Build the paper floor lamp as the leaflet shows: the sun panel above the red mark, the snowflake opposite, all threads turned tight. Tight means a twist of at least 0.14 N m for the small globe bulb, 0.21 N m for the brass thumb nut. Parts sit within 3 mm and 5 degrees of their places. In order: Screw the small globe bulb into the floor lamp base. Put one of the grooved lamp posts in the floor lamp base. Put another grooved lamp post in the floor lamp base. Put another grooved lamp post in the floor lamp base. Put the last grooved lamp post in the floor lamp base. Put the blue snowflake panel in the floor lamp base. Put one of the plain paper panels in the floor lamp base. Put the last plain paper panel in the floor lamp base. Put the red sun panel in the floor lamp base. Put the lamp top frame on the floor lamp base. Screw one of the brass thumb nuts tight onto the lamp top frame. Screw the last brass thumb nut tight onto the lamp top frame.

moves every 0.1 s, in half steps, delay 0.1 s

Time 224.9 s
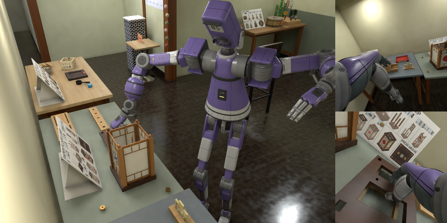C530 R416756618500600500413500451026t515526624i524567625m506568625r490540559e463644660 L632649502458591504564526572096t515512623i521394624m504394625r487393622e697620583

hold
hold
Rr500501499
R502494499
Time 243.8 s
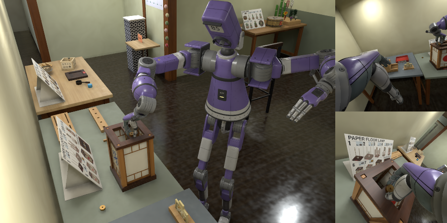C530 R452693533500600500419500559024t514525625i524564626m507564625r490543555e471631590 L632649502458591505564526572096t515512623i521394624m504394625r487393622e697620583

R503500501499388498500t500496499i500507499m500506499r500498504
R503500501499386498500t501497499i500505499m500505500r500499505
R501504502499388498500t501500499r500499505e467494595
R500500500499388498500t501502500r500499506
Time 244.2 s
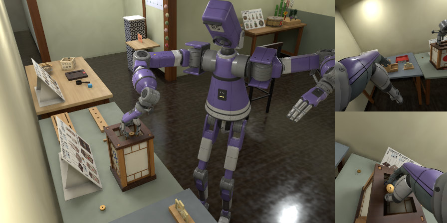C530 R452693533500600500402501480033t514521624i524570625m507569625r490542559e463627607 L632649502458591505564526572096t515512623i521394624m504394625r487393622e697620583

R500500500499390498500r500499505
R500500500497392499500r500499505e487504573
R498500501497404499500
R498498501497420499500e497496530
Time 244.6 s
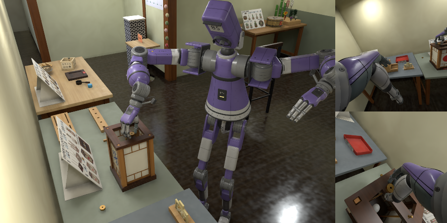C530 R453694533500600501446501416031t515524624i524570625m507570625r490541565e459627625 L632649502458591505564526572096t515512623i521394624m504394625r487393622e697620583

R497498499499428498500
R496498497499430498500
R497500499499430498500
R499498498497428499500e499542485
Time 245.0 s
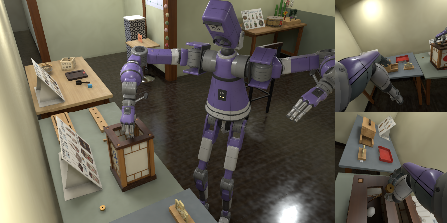C530 R452693533500600501498501400031t515524624i524570625m507570625r490540566e458628629 L632649502458591504564526572096t515512623i521394624m504394625r487393622e697620583

R499500498497432499500t500505500i500496500m500495500
R500502500500438500500
R500500500500454500500t500505500i500496500
R502500499500476500500t500502500i500496500m500495500
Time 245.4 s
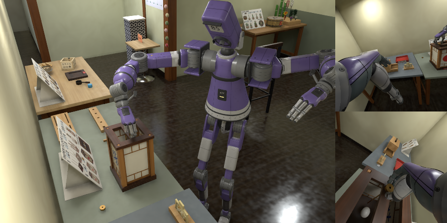C530 R452693533501600500546500411024t515527625i524566625m507565625r490540566e459635622 L632649502458591504564526572096t515512623i521394624m504394625r487393622e697620583

Rt500500499i500496500m500498500
Ri500496500m499500500
Rt500502500i499500500m499499500
Rt500508499i499499499m500496499r500500499
Rt501513498i499496499m500494498r500500497
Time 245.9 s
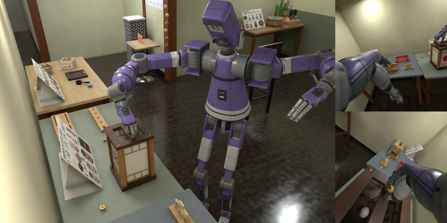C530 R453693532501600500549500413023t515526624i524564625m506564626r490540566e459636622 L632649502458591505564526572096t515512623i521394624m504394625r487393622e697620583

Rt501511498m500495498
Rt501511497r500500497
R498500501500514500500m500494498r500500497
R498502501500536500500
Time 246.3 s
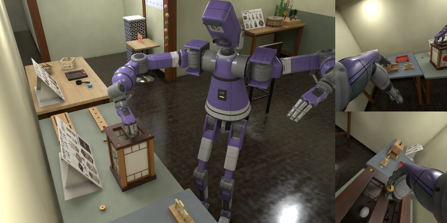C530 R453693533501600500548500412021t515528625i524564625m506563625r490541563e459636622 L632649502458591505564526572096t515512623i521394624m504394625r487393622e697620583

R498502501500556500500i499495498r500500497
R498502501500570500500
R498502501500576500500t501511497r500501497
R500502500500574500500t501513497i499494498m499493497r500501497
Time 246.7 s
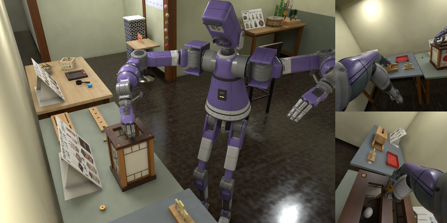C530 R452693533500600500500500400020t515528624i524564625m507563625r490541559e458632629 L632649502458591505564526572096t515512623i521394624m504394625r487393622e697620583

R500502500500576500500t501514496m499492497
R498500501500576500500r500501498
R498502501500586500500
R497502499500598500500i499493498r500501499
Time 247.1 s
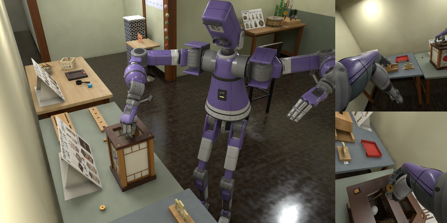C530 R452693533500600500452500412020t515529624i524564625m506563625r490542556e458630629 L632649502458591505564526572096t515512623i521394624m504394625r487393622e697620583

R497502499500606500500
R497502499500612500500e516500411
R497502499503614501500
R497500499503612501500
